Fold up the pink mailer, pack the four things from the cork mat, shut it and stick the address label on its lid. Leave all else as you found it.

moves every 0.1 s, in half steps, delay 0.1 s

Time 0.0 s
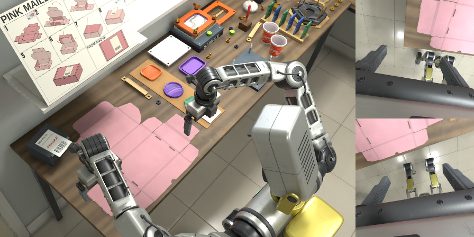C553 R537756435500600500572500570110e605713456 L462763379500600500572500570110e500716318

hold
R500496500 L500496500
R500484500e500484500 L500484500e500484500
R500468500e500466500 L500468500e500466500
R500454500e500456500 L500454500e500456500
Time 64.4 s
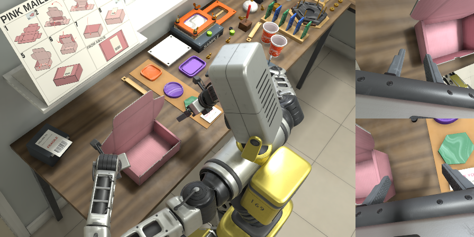C553 R536802487461589523564508576107e625764504 L464789409507588547594479526040e471739312

R543538599494458470500 L467468478513544493500
R539546601490448465500 L488486491508520497500
R527534571491460475500
R510514528496482489500
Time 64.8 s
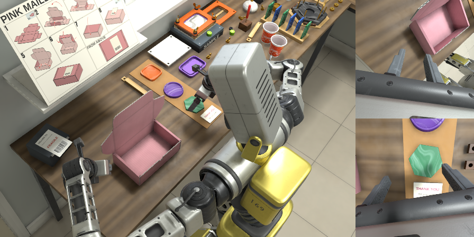C553 R545810508477597508539502592107e630758504 L458784405522584550597474500040e471738311

R503504501
hold
hold
hold
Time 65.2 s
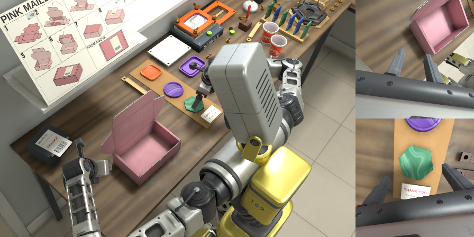C553 R546811509479598506536502593107e629758504 L458784405522584550597474500040e471738311

R490534508500498500500
R482566515500496500496
R484570514
R492550507
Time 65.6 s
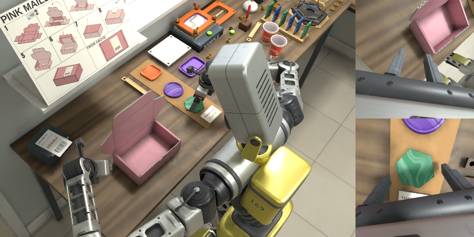C553 R543821511479598505534502594103e626762504 L458784406522584550597474500040e471739311

R496526501 L500500500
R498508501e499496503
hold
hold
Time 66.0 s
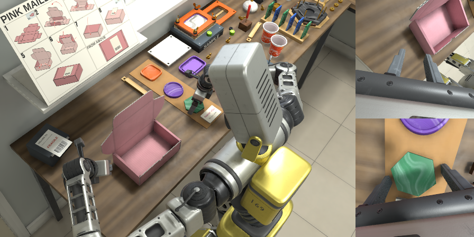C553 R543825512479598506534502594103e626763504 L458784406522584550597474500040e471739311

hold
R500502500500500500475
hold
hold
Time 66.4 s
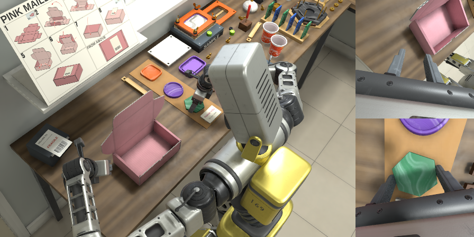C553 R543825512479598506534501594082e626763504 L458784406522584550597474500040e471739311

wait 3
R501452485500506500500
R496406465500516500500
R481398433500534500500
R466424402497548499500
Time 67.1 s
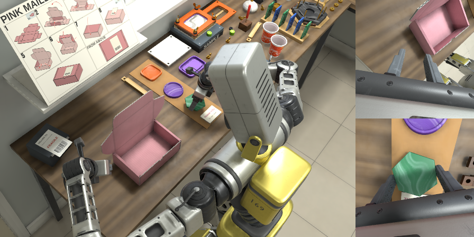C553 R542812507480598508542501591082e624760505 L458784406522584550597474500040e471739311

R446448389499546498500
R429464389500534500500
R414480394500518500500
R407490399499508503500e364508480
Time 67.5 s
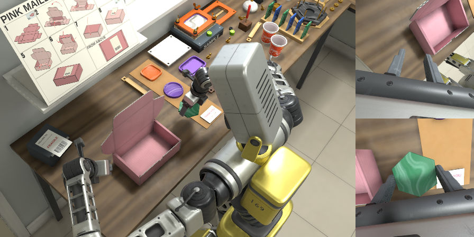C553 R530802483483598513566501575082e599767504 L458784406522584550597474500040e471739311

R404496402e368488474
R402496403e370470467
R400498403e375476451
R404502407e386490436
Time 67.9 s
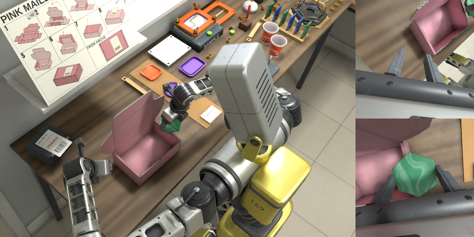C553 R510801463483598513568502574082e571763497 L458784406522584550597474500040e471738311

R418524416e410506432
R434552434
R461584463
R485602486
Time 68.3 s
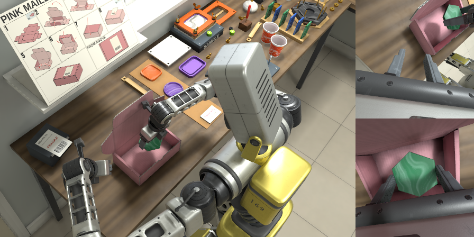C553 R494809446483598513568502574082e558767484 L458784406522584550597474500040e471738311

R497584499
R501552502500498500516
R501522502
hold
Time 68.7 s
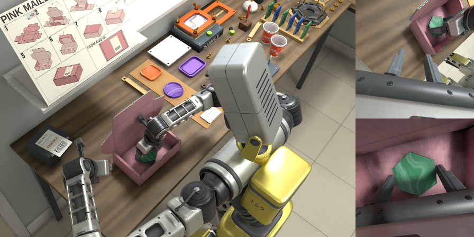C553 R493824446483598513567502574098e560772482 L458784406522584550597474500040e471738311

hold
R502492499
R504442499e491472512
R510392503500502500511e489452523
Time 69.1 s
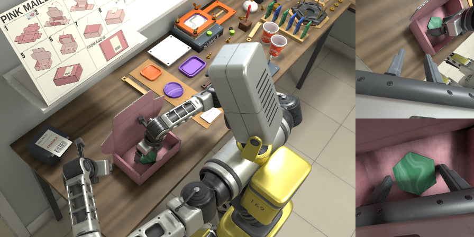C553 R493822446483598513567502574098e559770483 L458784406522584550597474500040e471738311

R532386525
R557414554
R580452582
R595484596
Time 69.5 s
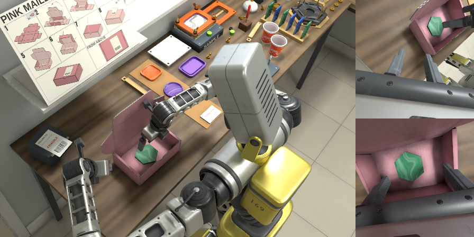C553 R501801453482598513567502574109e567763494 L458784406522584550597474500040e471739311

R602500602
R602502604e637486558
R598502605e641476546
R592504610
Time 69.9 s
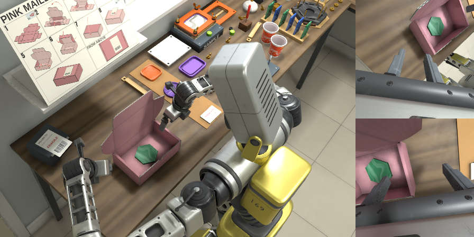C553 R522800475482598513567502574109e595761506 L458784406522584550597474500040e471739311

R561514621
R527522631
R491530632
R468532632
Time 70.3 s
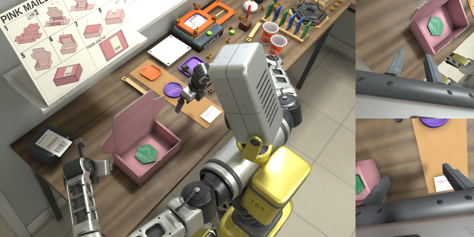C553 R532804501483598513567502574109e612758508 L458784406522584550597474500040e471739311

R455536630
R454534622
R470522576
hold
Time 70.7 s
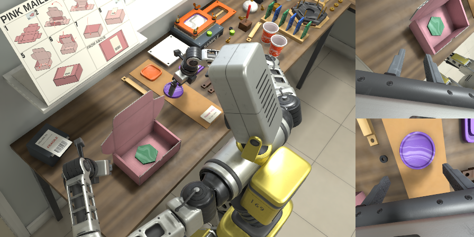C553 R524811527483598512568502574109e604759508 L458784406522584550597474500040e471739311

hold
hold
hold
hold
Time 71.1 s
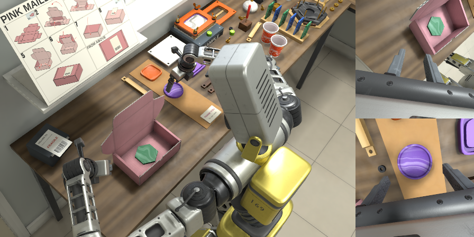C553 R523811528483598513568502574109e604759508 L458784406522584550597474500040e471739311

R489534510
R481566519e472518493
R484570514
R490548508
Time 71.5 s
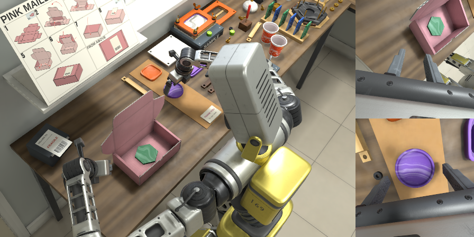C553 R520821531483598513567502574109e600762507 L458784406522584550597474500040e471739311

R496526501
R498510501
hold
hold
R500500500500498500478
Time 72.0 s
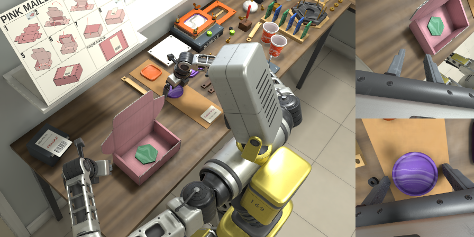C553 R520825531483598513568502574109e599763506 L458784406522584550597474500040e471739311

hold
hold
hold
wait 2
R509454484
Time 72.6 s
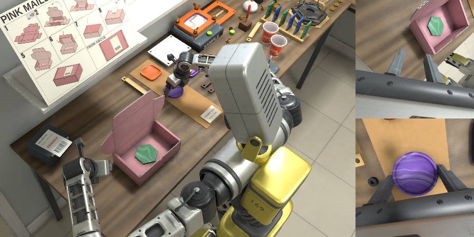C553 R520824531483598513567502574091e599763506 L458784406522584550597474500040e471739311

R520412461
R534412427
R543444394
R548462377e547488502
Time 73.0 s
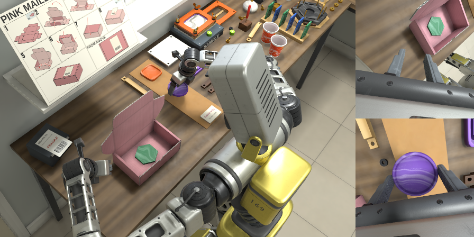C553 R526809517483598513567502574091e608759508 L458784406522584550597474500040e471739311

R544466372e528490501
R525470371e496500499
R499474369e457512498
R460482379e411520493
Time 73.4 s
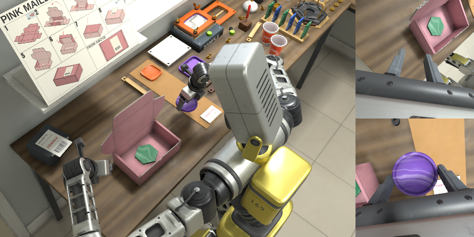C553 R532803490483598513567502574091e608759508 L458784406522584550597474500040e471738311

R427490388e377524482
R409496396e362520468
R404498400e365514454
R402498403e372508443
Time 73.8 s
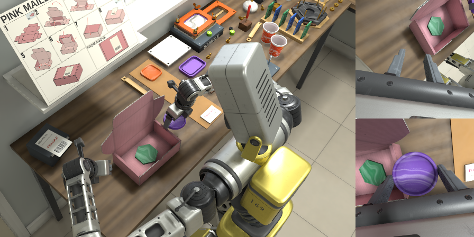C553 R514802467484598513567501574091e580763501 L458784406522584550597474500040e471739311

R403500405e381502434
R409516409e399506429
R422536421e423512432
R451570451e464528451
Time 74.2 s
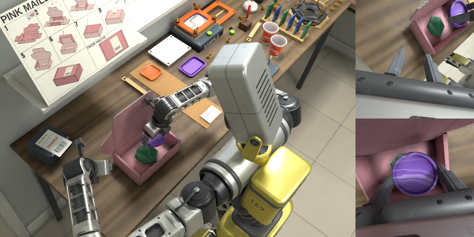C553 R495805448484598513567501574091e559764487 L458784406522584550597474500040e471739311

R479594482e500538475
R497582499
R501552502498500501517
R501524502
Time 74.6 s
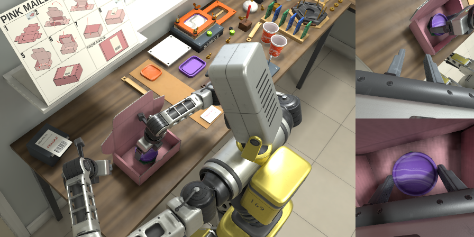C553 R493821446483598513567502574096e559771483 L458784406522584550597474500040e471739311

hold
hold
R502490499
R504442499
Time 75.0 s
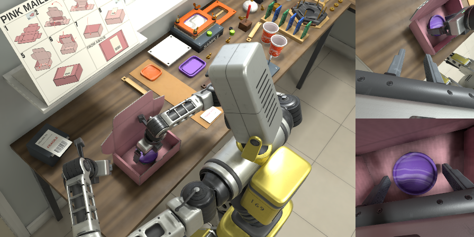C553 R493821446483598513567502574108e559771483 L458784406522584550597474500040e471739311

R510394505
R536396530
R566428562e551470561
R585466587e588482575
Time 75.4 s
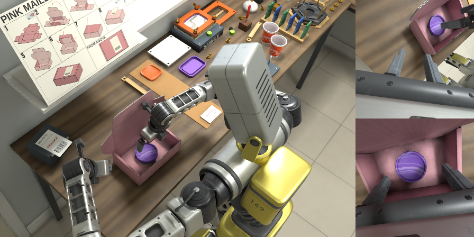C553 R500802452483598512567502574108e563764491 L458784405522584550597474500040e471739311

R596488598
R601500600
R600502603
R595504607
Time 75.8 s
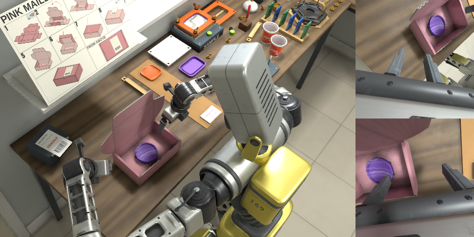C553 R520800473483598512567503574108e589762505 L458784406522584550597474500040e471739311

R583506611503500501500
R546510619506498504500
R502516626507498508500
R461522626510498509500e516490503
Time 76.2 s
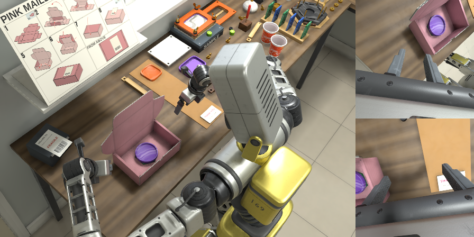C553 R530802498479597515566503575108e611759508 L458784406522584550597474500040e471739311

R439526621511496513500e484498502
R427526619514496514500e464506500
R425526618514496514500
R423524618514496514500
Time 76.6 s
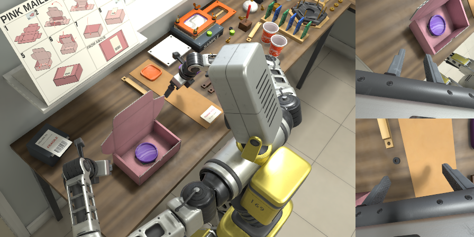C553 R516808524470593522564503577108e605759508 L458784406522584550597474500040e471739311

R424524616511496513500
R426524611511496513500
R431522605513498512500
R452514570510498509500
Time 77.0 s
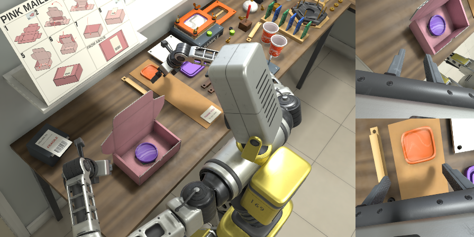C553 R502813548461588528561502579108e590761505 L458784406522584550597474500040e471739311

R478506527
hold
hold
hold
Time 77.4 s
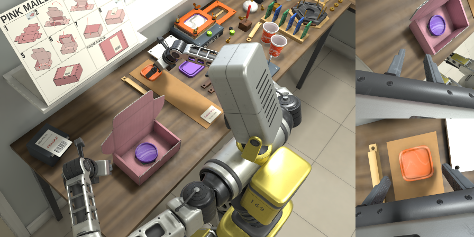C553 R499814551459586529561502579108e586761504 L458784406522584550597474500040e471739311

hold
hold
R497500499
hold
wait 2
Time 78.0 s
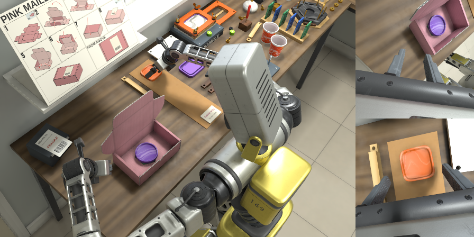C553 R499814551459586529561502579108e586762504 L458784406522584550597474500040e471739311

R487520517503498503500
R475542530505496507496
R475552526
R484544514
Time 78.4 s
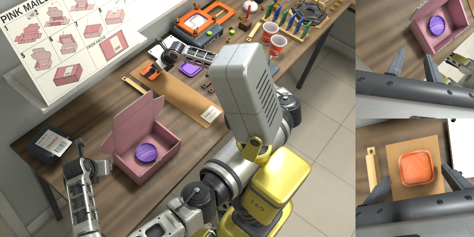C553 R495819555456585530559502580104e579763501 L458784406522584550597474500040e471739311

R493526505
hold
hold
hold
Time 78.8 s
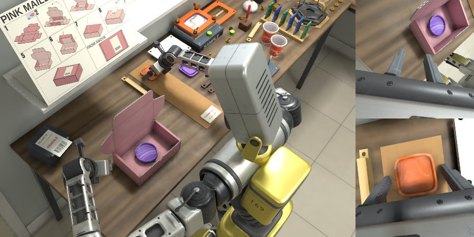C553 R494824556456585530559502580104e577764499 L458784406522584550597474500040e471739311

R500502500500500500476
hold
R500502500
hold
hold
R500500500500500500496
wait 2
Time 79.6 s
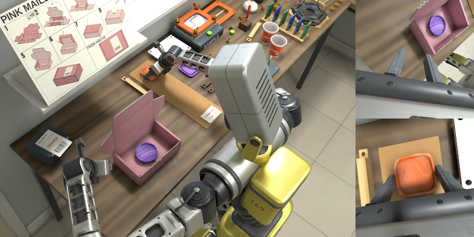C553 R494824556456585530559502580083e577764499 L458784406522584550597474500040e471739311

hold
hold
R499500503
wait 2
R500500500
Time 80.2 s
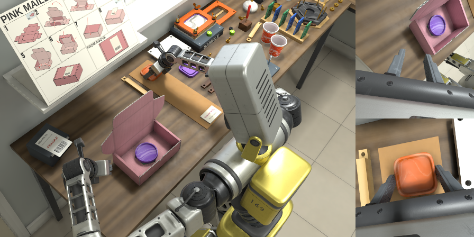C553 R494824556456585530559502580083e576764499 L458784406522584550597474500040e471739311

hold
R501494497
R512468485e539488520
R525438470
R538432453500502500500
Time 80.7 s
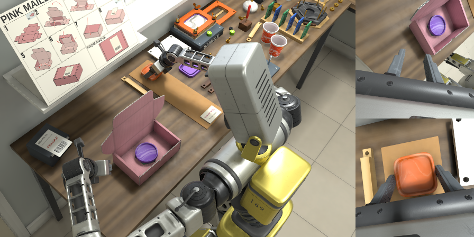C553 R496817553456584531560502580083e584762503 L458784406522584550597474500040e471738311

R550454430
R557474410500504500500
R565480397498504501500
R569480389497506499500
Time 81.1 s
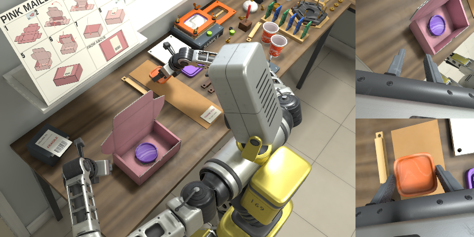C553 R508810536456584532562502579083e603762507 L458784406522584550597474500040e471739311

R572480386499506498500e573492502
R572480386500504500500e565490498
R572480386500504500500e556492495
R570480384497506499500e540496494
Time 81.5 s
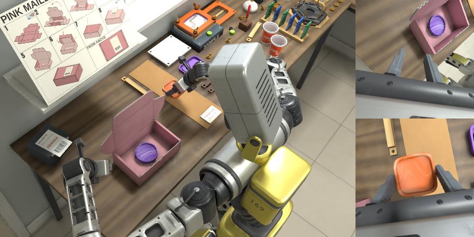C553 R523805512458584534564502577083e617761507 L458784406522584550597474500040e471739311

R555482379497506499500e513506495
R535484375500504500500e480520497
R490488381e424538495
R448492387500502500500e372550486
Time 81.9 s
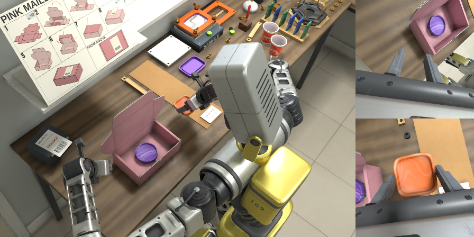C553 R530802486459584534567502575083e613765506 L458784406522584550597474500040e471739311

R416494394e346548471
R405496400e347538456
R404498402e357524444
R405500404e369514434
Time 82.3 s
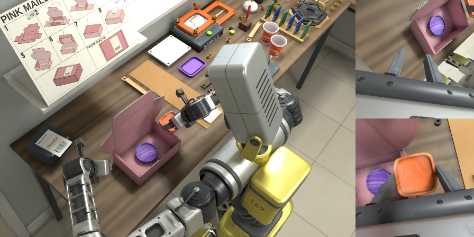C553 R512802465460585535567502574083e581773497 L458784406522584550597474500040e471739311

R403502405e381508425
R409514411e404508426
R440550436e449516444
R470582470
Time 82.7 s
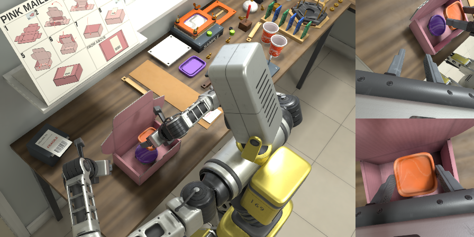C553 R494806447460585535568501574083e561775482 L458784405522584550597474500040e471739311

R491576493
R497550499498498501517
R500524500
hold
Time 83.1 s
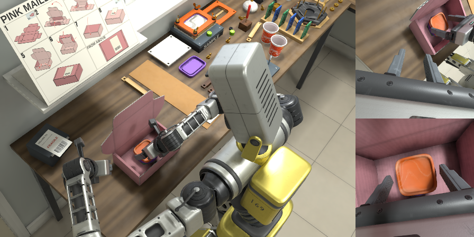C553 R493818446459585534567502574100e564779480 L458784406522584550597474500040e471739311

hold
R504492499
R511446496
R526404502499500498509e487468517
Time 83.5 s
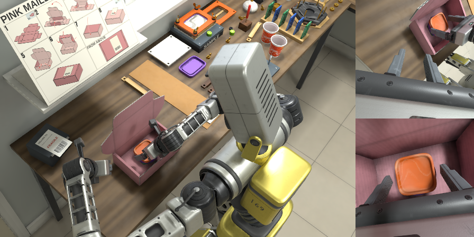C553 R494814446459585534567502574100e563778480 L458784406522584550597474500040e471739311

R556418527496500495500e518474540
R588462558492500490500e562476569
R606496577490500489500e599476584
R609510582490500489500e621478578
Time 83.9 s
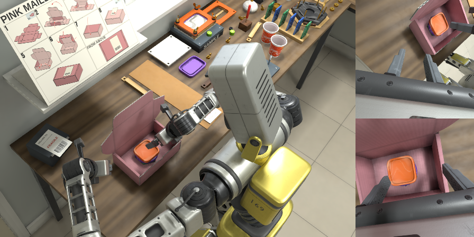C553 R510803456464588530567502575109e574773493 L458784406522584550597474500040e471739311

R609518582489500487500e635482565
R611520582489498487500e647476550
R611518582489498487500e654466535
R609516581489500487500
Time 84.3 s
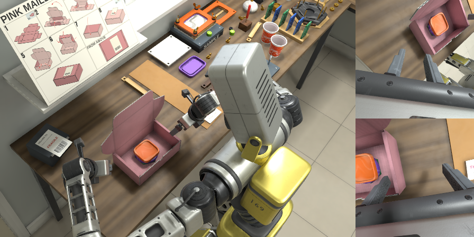C553 R533806473471593522566502575109e605767505 L458784406522584550597474500040e471739311

R609518581489500487500
R609518581491498486500
R609516582492498488500
R601514577492500488500
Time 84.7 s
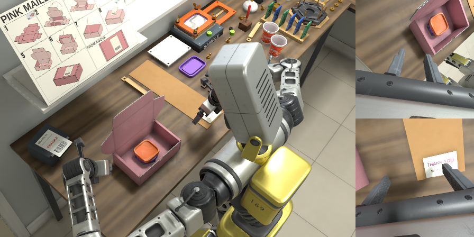C553 R556810490480597515565502576109e636754503 L458784406522584550597474500040e471739311

R564508550
R524504519
R503502501500500500500
R500500500
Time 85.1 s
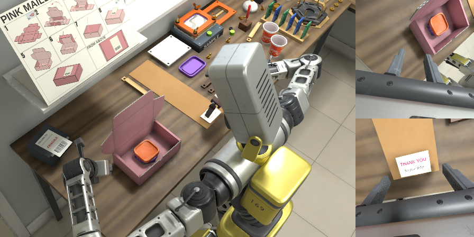C553 R564811496482598513565502576109e644747500 L458784406522584550597474500040e471739311

hold
R496506501
R489536506
R481564513499498498496
R484566510
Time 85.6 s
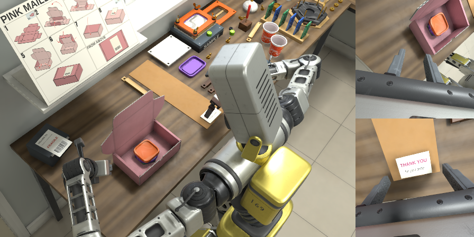C553 R563816497483598513565502576106e642751501 L458784406522584550597474500040e471739311

R491550505500500500500
R496526501
R500510500
hold
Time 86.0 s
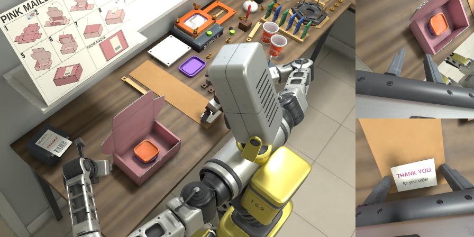C553 R561825499483598512565502576105e640755501 L458784406522584550597474500040e471739311

hold
hold
R500502500498500501477
hold
hold
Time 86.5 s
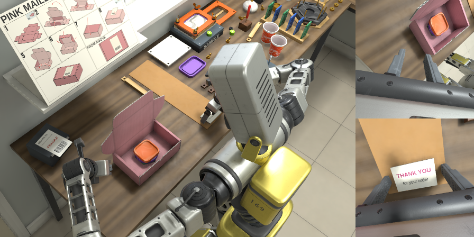C553 R561825499483598513565501576084e640755501 L458784406522584550597474500040e471739311

hold
hold
R499502498499500503497
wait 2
R492456490
